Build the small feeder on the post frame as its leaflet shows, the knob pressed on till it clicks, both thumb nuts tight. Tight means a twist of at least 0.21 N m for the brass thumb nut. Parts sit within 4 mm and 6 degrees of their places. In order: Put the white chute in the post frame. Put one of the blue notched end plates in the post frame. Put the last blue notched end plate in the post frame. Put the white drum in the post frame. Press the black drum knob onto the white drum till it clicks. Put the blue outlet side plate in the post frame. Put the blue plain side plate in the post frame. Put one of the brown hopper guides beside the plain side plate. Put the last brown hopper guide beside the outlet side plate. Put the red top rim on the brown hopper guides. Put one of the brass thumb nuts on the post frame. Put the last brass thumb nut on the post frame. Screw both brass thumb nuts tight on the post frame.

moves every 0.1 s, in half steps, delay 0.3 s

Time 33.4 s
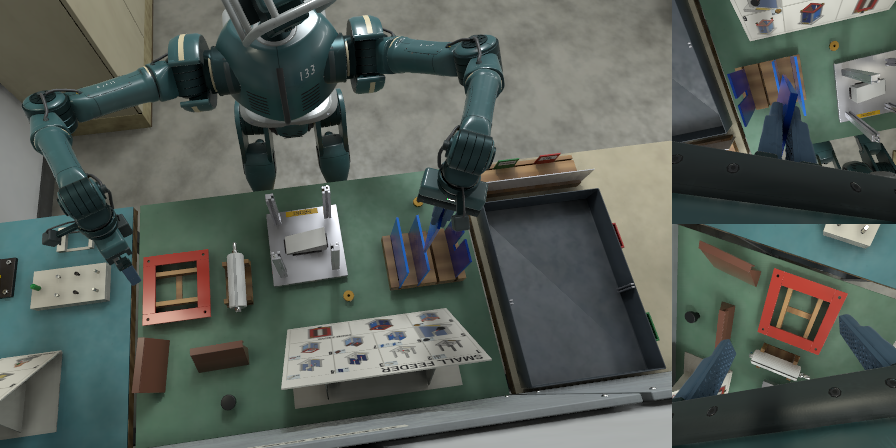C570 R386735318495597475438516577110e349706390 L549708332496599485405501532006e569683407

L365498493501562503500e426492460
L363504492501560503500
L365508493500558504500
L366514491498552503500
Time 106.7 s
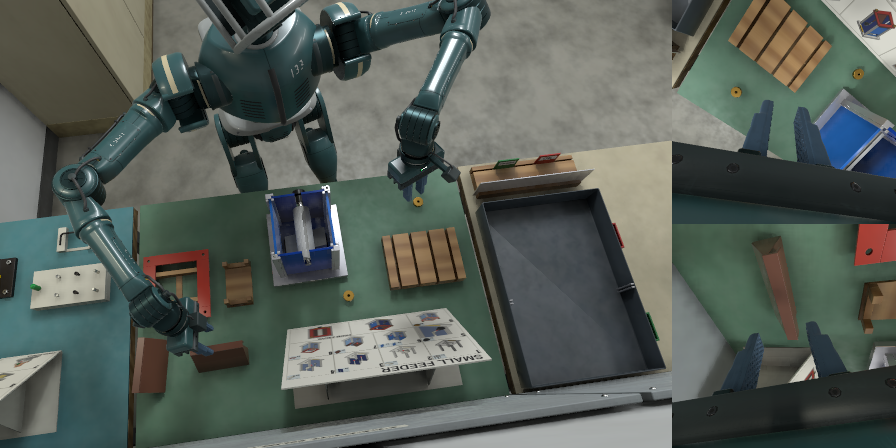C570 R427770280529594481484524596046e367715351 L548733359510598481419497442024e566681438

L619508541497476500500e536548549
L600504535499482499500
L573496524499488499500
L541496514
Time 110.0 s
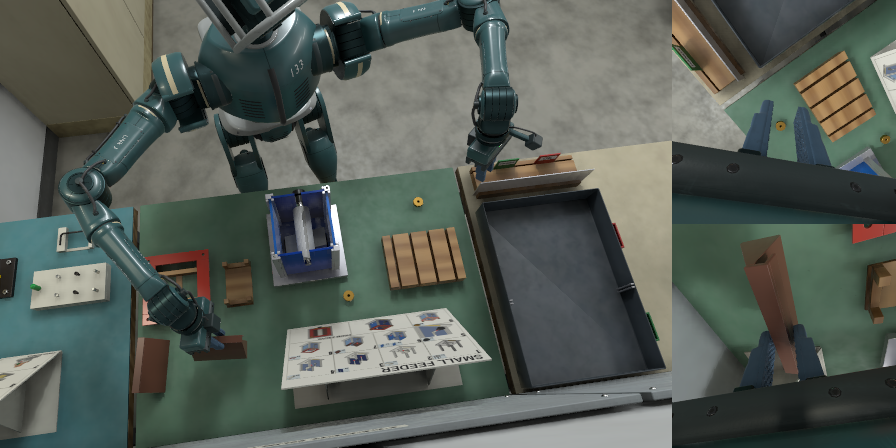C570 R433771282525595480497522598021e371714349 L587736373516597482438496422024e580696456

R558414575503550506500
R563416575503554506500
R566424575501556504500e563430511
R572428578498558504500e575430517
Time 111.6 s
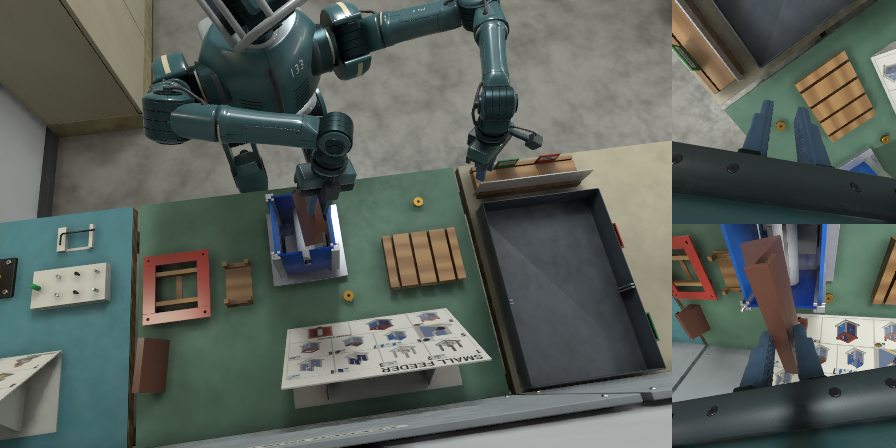C570 R492725344481594471593527524021e428674368 L587736373516597482438495422024e580696456

R499536501
R499512501
hold
hold
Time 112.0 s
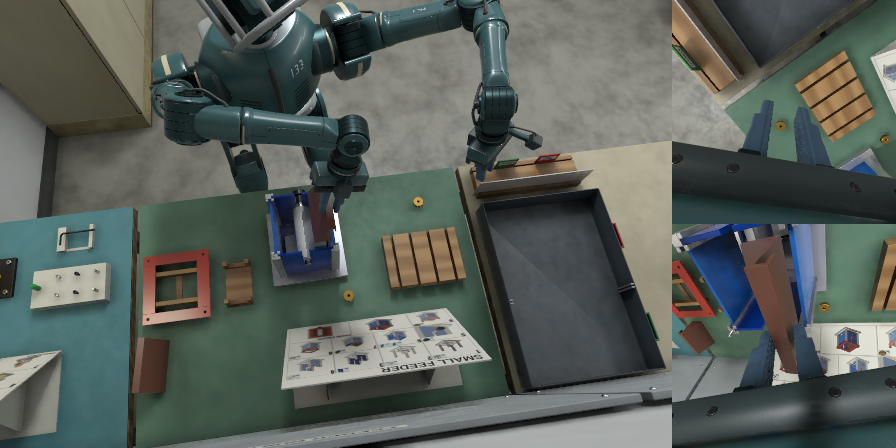C570 R496737348478593470595527515021e434677368 L587736373516597482438496422024e580696456

R497514497500500503500
R496530496500500506500
R499542499
R503542500
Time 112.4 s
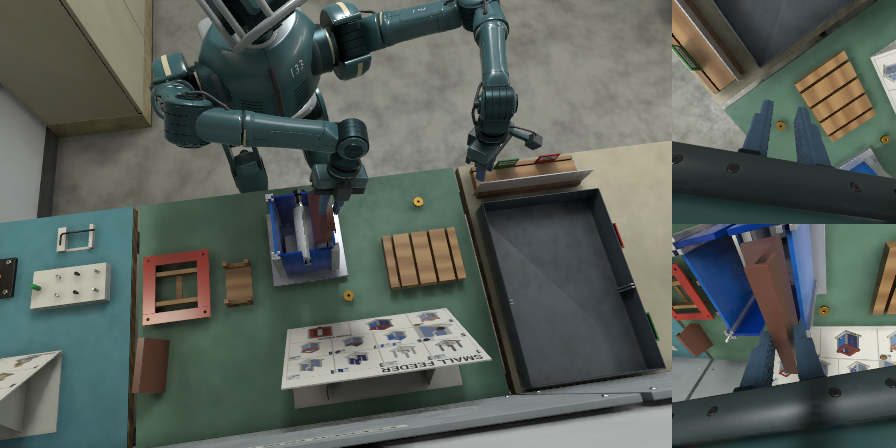C570 R496739348478593470595527516021e434678368 L587736373516597482438495422024e580696456

R506538503
R508534503
R507530502
R504524502
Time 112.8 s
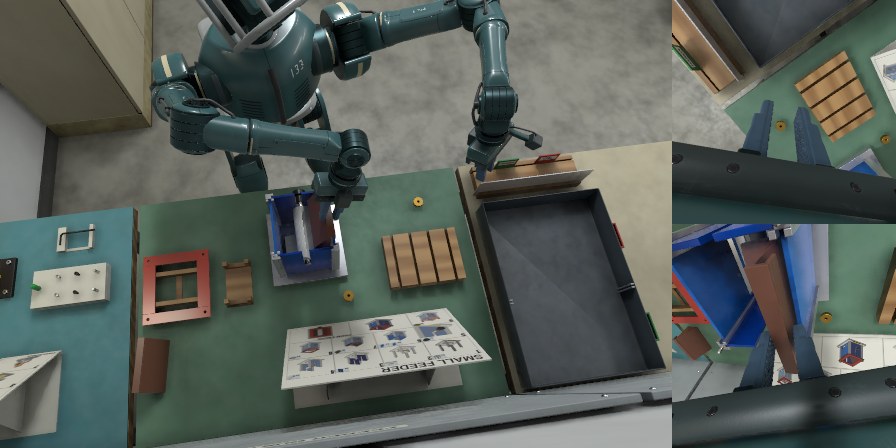C570 R496747348476592470594530516021e436680366 L587736373516597482438495422024e580696456

R501514501
hold
hold
hold
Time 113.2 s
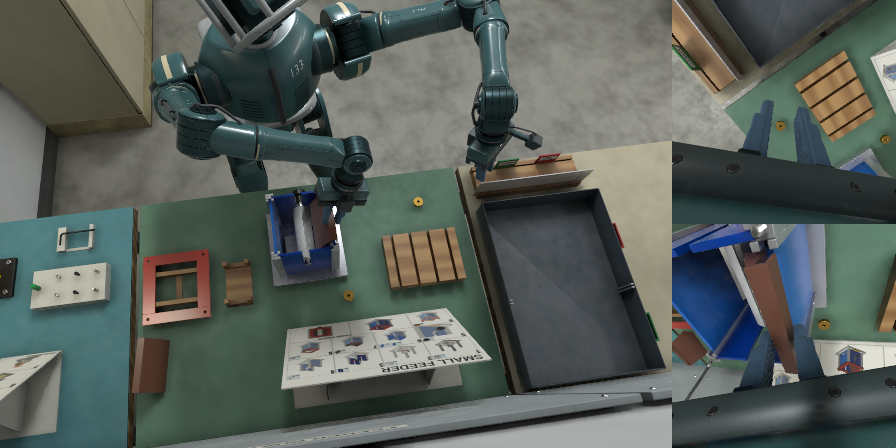C570 R497753348476592470594530515021e438683365 L587736373516597482438496422024e580696456

R501500501
R501506501
R501510501499498499500e503498503
R503512500e503498503
R503510500
R501510501
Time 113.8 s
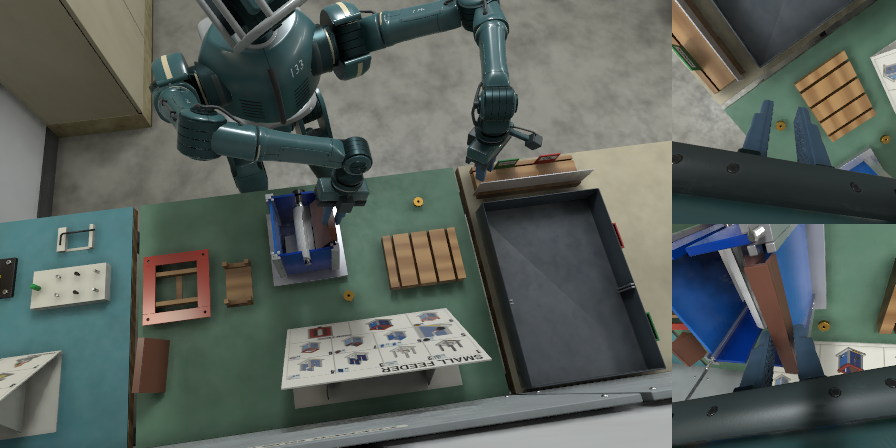C570 R497755348476592470594530515021e438684365 L587736373516597482438495422024e580696456

R501510501
R500510500
R500510500
R500510500
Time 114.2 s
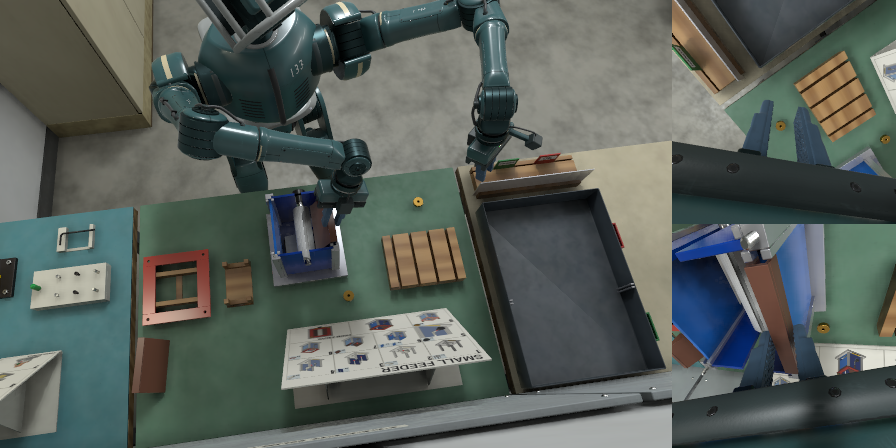C570 R497757348476592469594530515021e439684365 L587736373516597482438496422024e580696456

R500506500
hold
hold
R500498500
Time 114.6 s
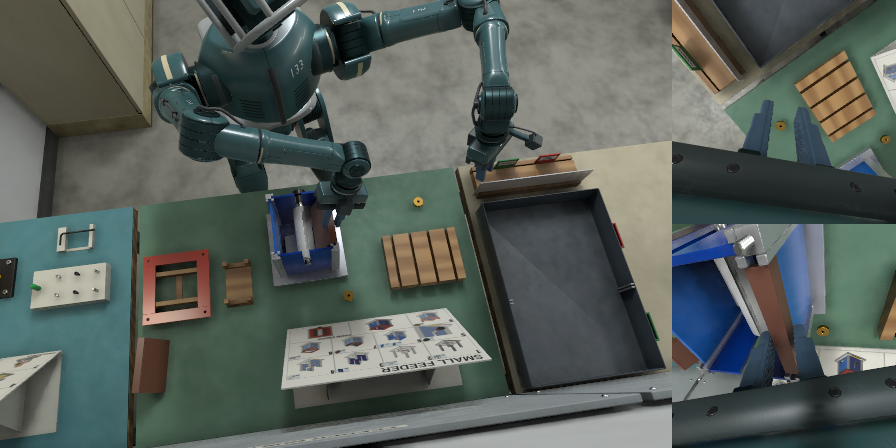C570 R497759348476592469594529516021e439684364 L587736373516597482438495422024e580696456

hold
hold
hold
R500500500500500500517
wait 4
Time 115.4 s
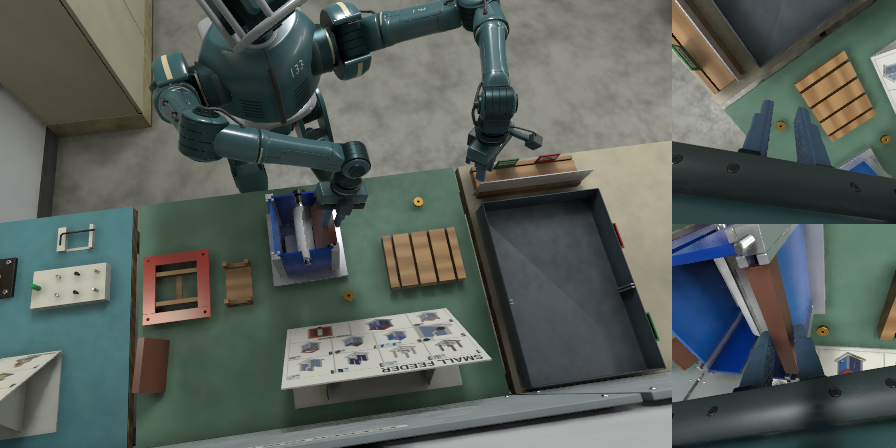C570 R497759348477592469594529516025e439684364 L587736373516597482438495422024e580696456

hold
R504474504
R505446509
R504426510499502499500
R497424506500502497508
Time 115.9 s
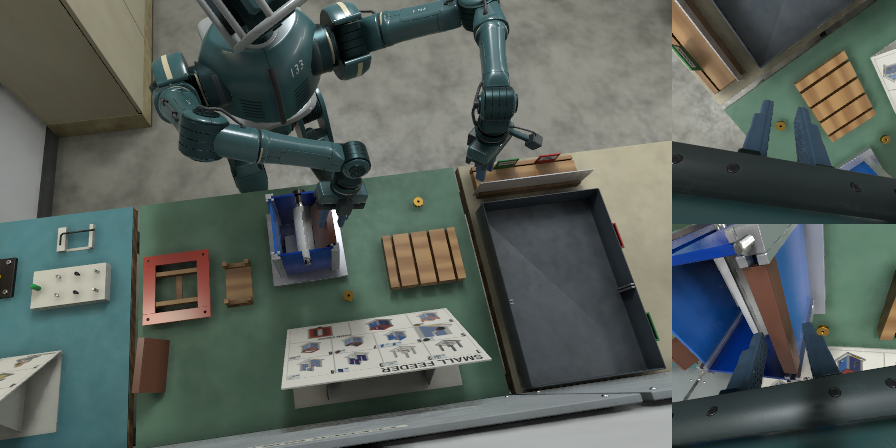C570 R497759348477592469594529516038e439684364 L587736373516597482438495422024e580696456

R478434488500502494500
R453450471500500494500
R422470450500502494500
R404486437500502492500
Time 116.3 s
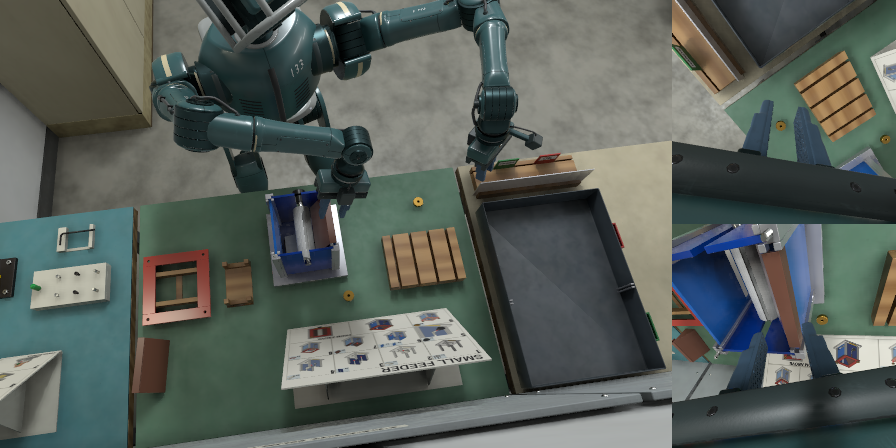C570 R497746350477592469595528515038e436680367 L587736373516597482438495422024e580696456

R394500430500502489500
R394510430500502489500e380506476
R394518430500504489500e384514483
R396520428500504486500e383526487
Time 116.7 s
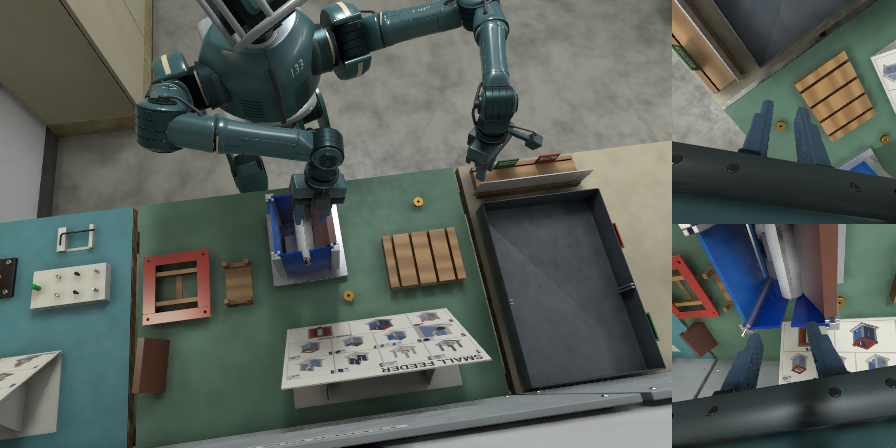C570 R483738340482593469596523514046e419676363 L587736373516597482438495422024e580696456

R396524428502504484500e384536492
R397528430502504484500
R398530428502504484500
R400532430502504484500
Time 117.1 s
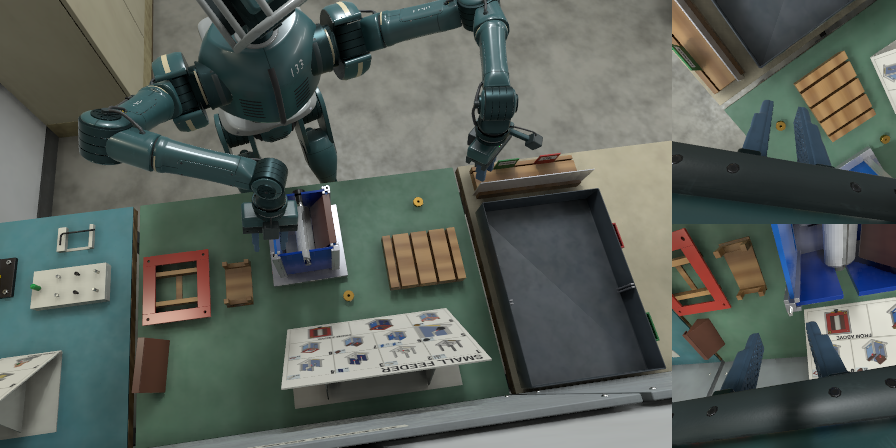C570 R461741326490595470598514512046e394679359 L587736373516597482438495422024e580696456

R398532428502504484500e406572506
R397534430502504484500
R398536428502504484500
R400536430502504484500
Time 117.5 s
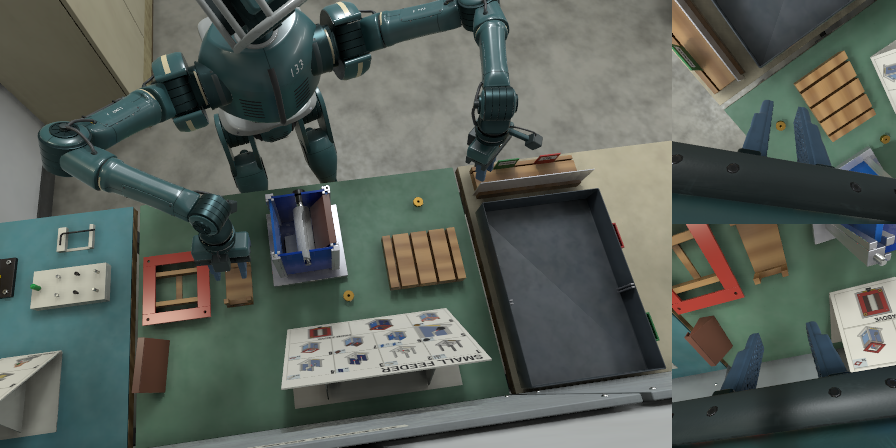C570 R439748311501596471599502510046e372689359 L587736373516597482438495422024e580696456

R400536430500504486500
R398536428500504486500
R398538428500504489500
R397540430502502490500
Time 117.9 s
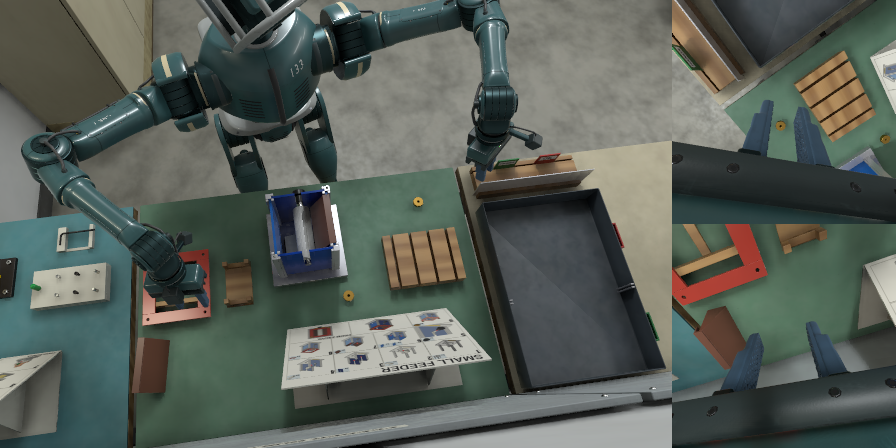C570 R418755296511596473599490507046e357703361 L587736373516597482438495422024e580696456

R400540433502502490500
R403540433502502490500
R422534444500502494500
R442524459499502496500
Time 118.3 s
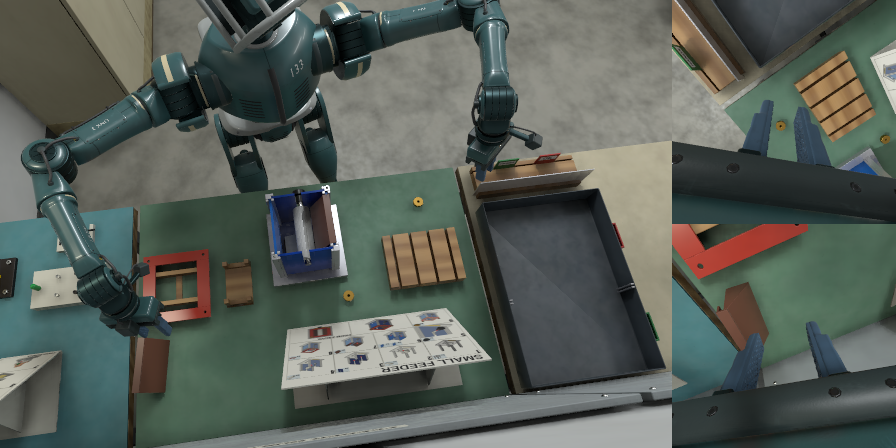C570 R397763282519595474598481505046e352711362 L587736373516597482438495422024e580696456

R471512478
R490504493
hold
R501498499500500500500
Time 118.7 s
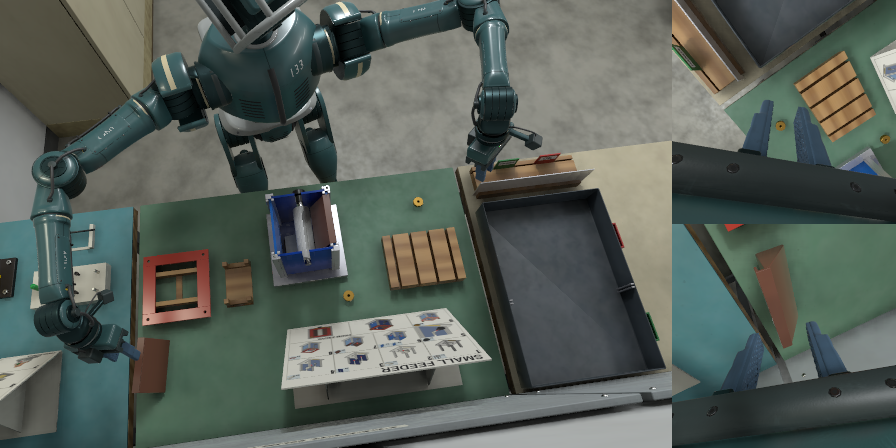C570 R380770270524594475597476503046e355716358 L587736373516597482438495422024e580696456

hold
hold
R509522495
R516544488501498501500
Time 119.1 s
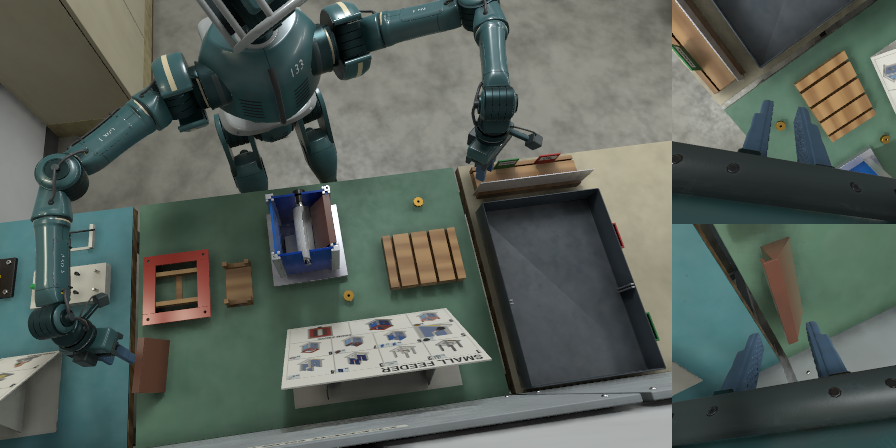C570 R378771269525593474597475503046e356717358 L587736373516597482438495422024e580696456

R519560482
R519562482
R514554486
R510538490
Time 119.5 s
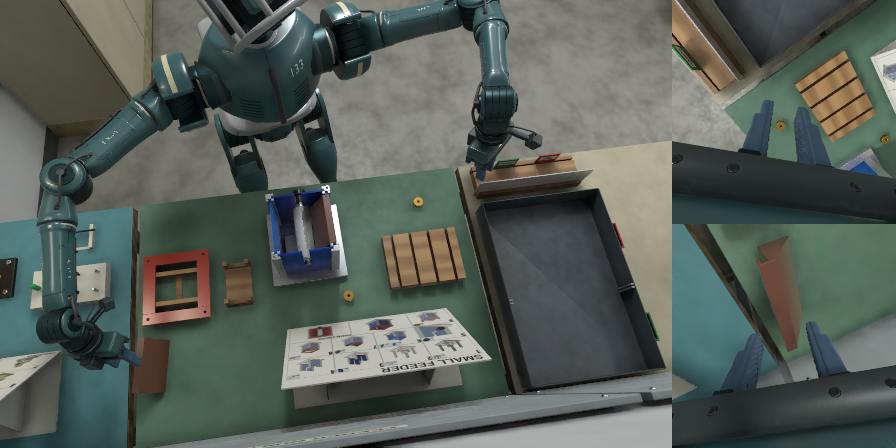C570 R380777268524594475597476504046e358718356 L587736373516597482438495422024e580696456

R506520494
hold
hold
R500500500500500500460
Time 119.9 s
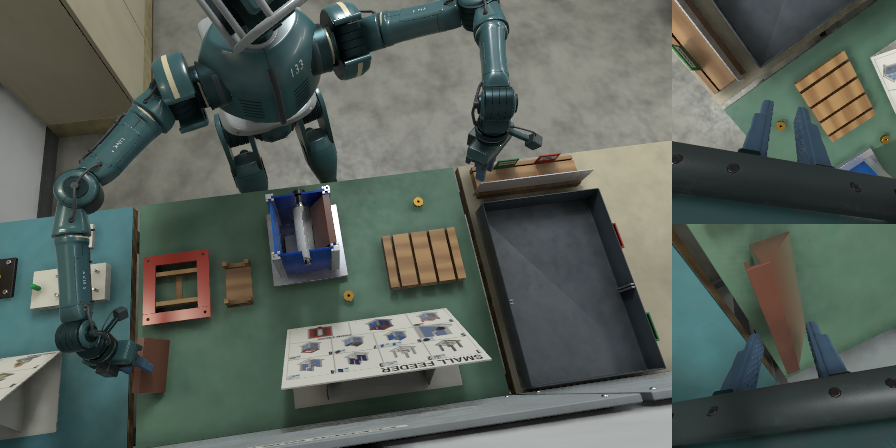C570 R383787265524594475597476504046e363723352 L587736373516597482438495422024e580696456

R500500500500500500460
R500500500500500500460
R500500500500500500462
hold
R500500500
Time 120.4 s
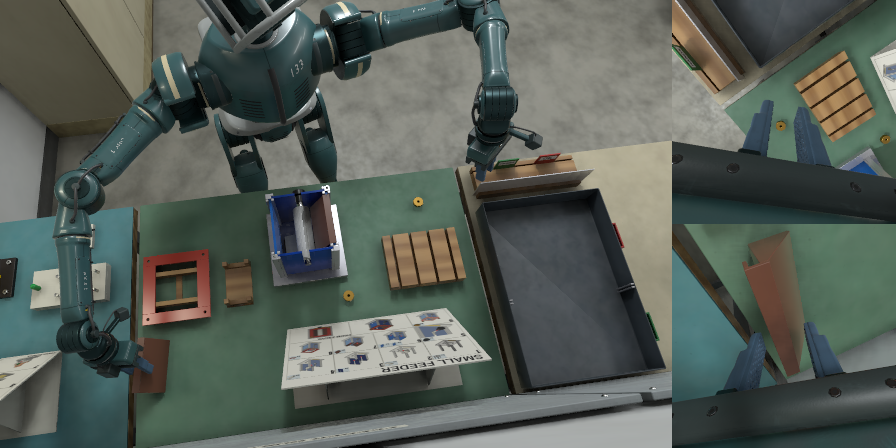C570 R383787265524594475597476504037e363723352 L587736373516597482438495422024e580696456

hold
hold
R503474503
R510446510
R530418529499498499500
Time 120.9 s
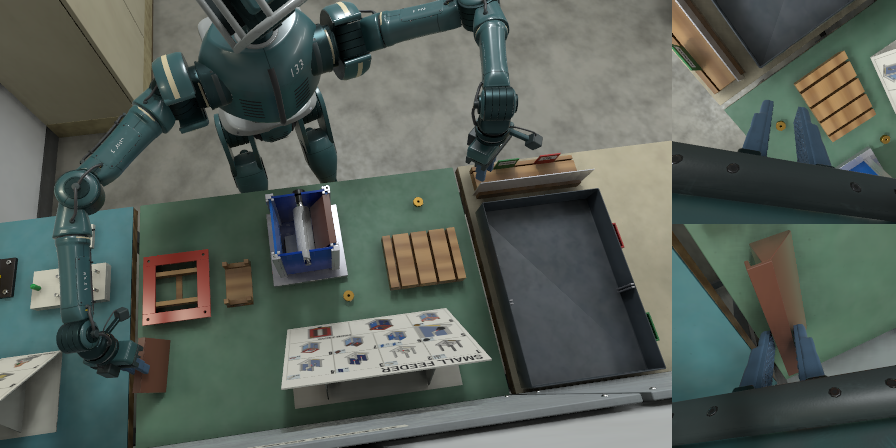C570 R383787265524594475597476504021e363723352 L587736373516597482438495422024e580696456

R551406551
R568406565501496499500e464456535
R576412574e469460535
R579418577501496499500e477466528
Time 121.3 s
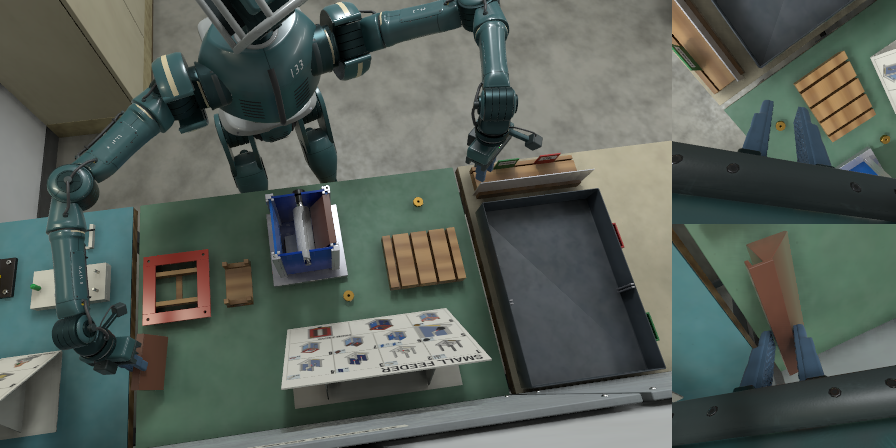C570 R386778267524594475597476504021e360719355 L587736372516597482438496422024e580696456

R583420578
R584426580501496499500
R587428583501496499500
R587430583501494499500
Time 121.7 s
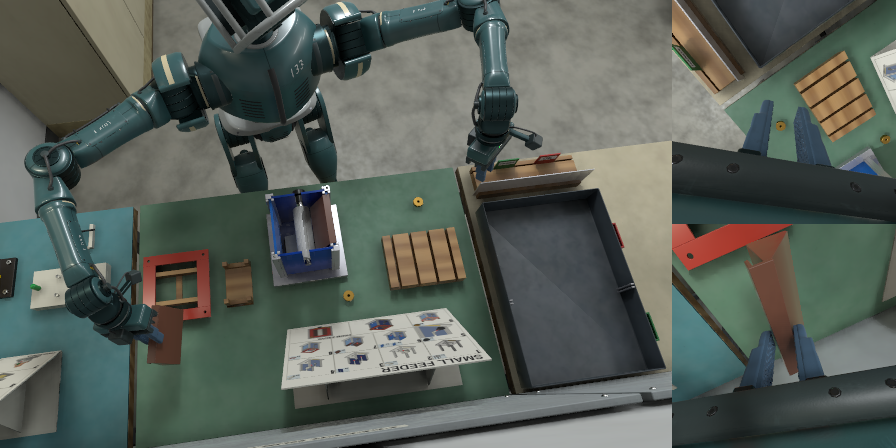C570 R401759282525594476597476507021e353711362 L587736373516597482438496422024e580696456

R589434584e514464503
R590438586501496499500e520460500
R591440587500496497500e527454499
R591444587503494497500
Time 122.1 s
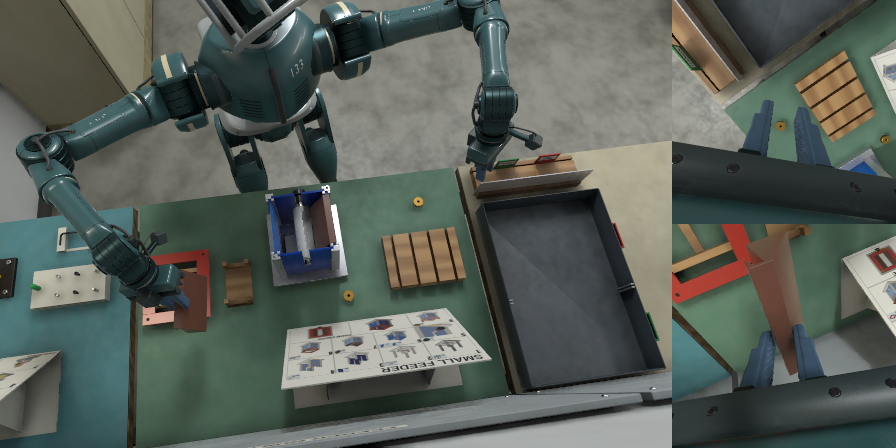C570 R418745298526594476597475509021e352705364 L587736373516597482438496422024e580696456

R591448587
R594456590501496499500
R594464590
R590480588500496497500e555452497
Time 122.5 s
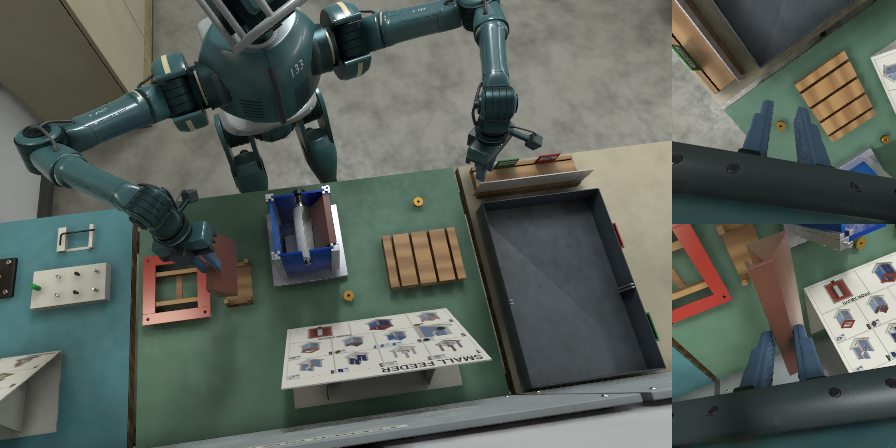C570 R437732316528593477596474512021e358696364 L587736373516597482438496422024e580696456

R580498578e552458500
R557524554
R535544533501498499500
R514558514
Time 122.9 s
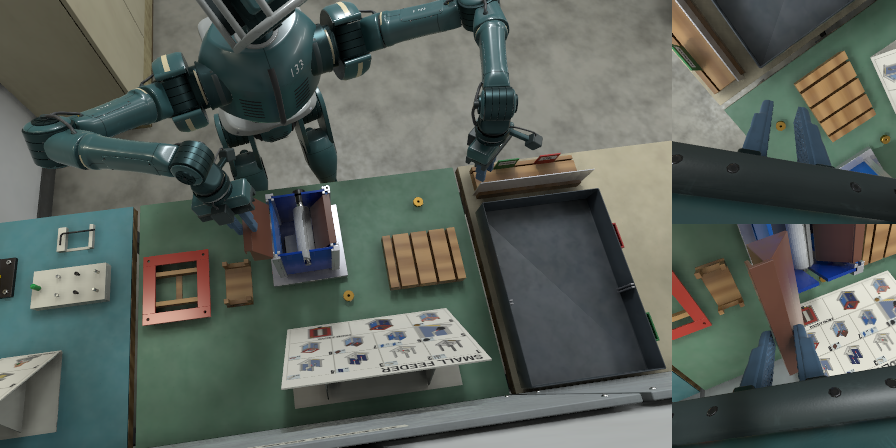C570 R456725335529593478595474514021e368686362 L587736373516597482438496422024e580696456

R504560504
R500540500
hold
hold
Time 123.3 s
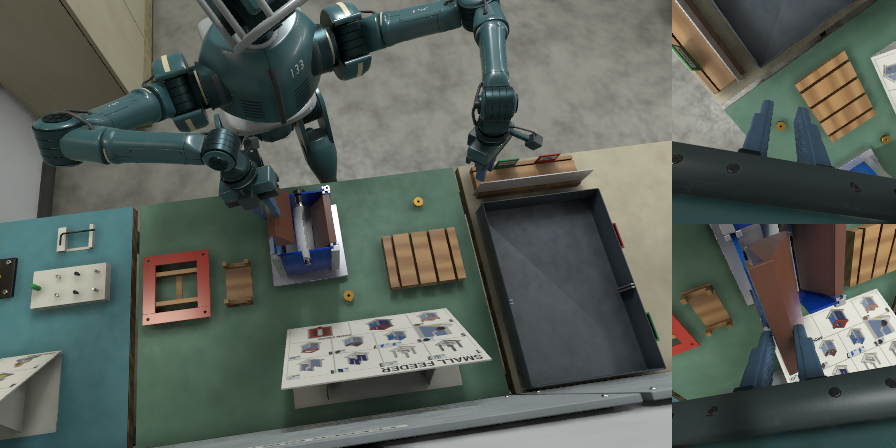C570 R465733343530593479595473515021e374684361 L587736373516597482438496422024e580696456

hold
R499514501500500497500
R497530503500500494500
R494542503500500494500
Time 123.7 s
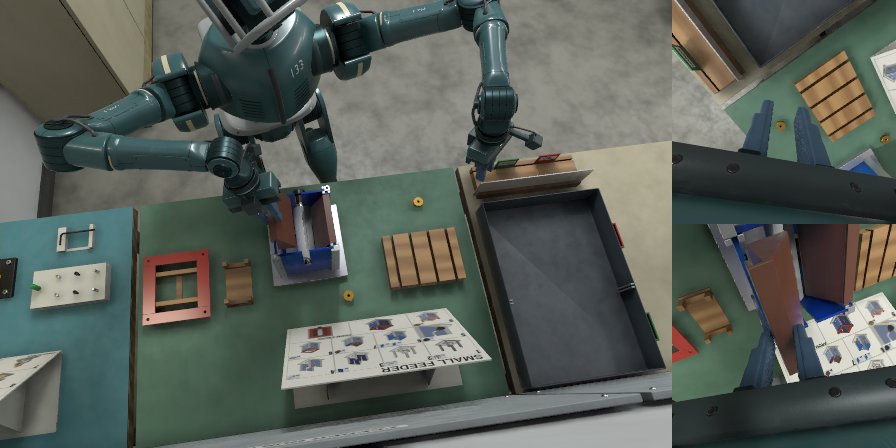C570 R465738343530593479595473515021e374686360 L587736373516597482438495422024e580696456

R494542500
R493540498e496508496
R492534500
R492528500
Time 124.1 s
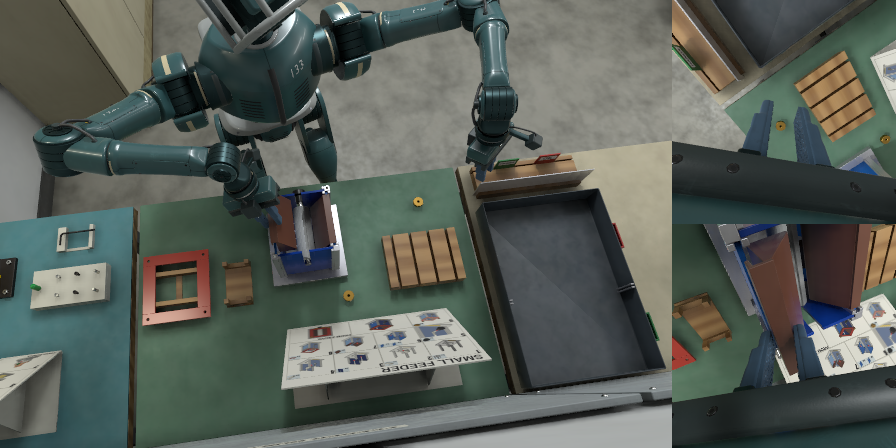C570 R464745343533592479594470515021e372689359 L587736373516597482438495422024e580696456

R494526500
R497516500
hold
hold
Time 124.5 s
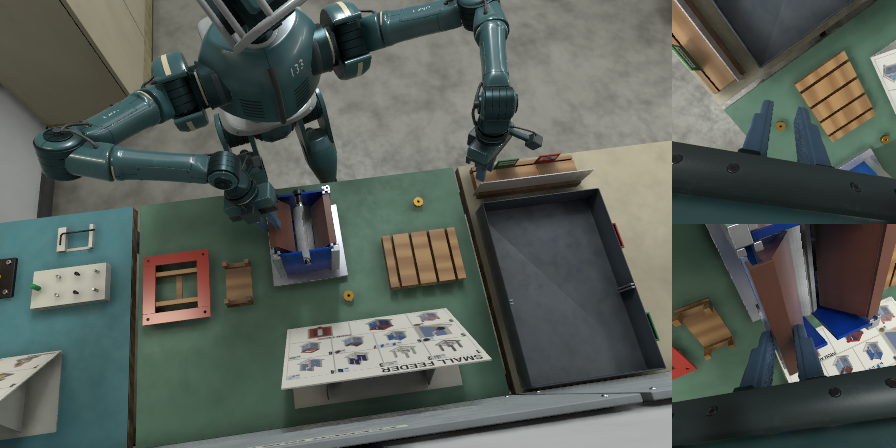C570 R463752343533592478594470515021e371691358 L587736373516597482438495422024e580696456

hold
R497500500
R497506500
R497510500
R497512500
R497510500
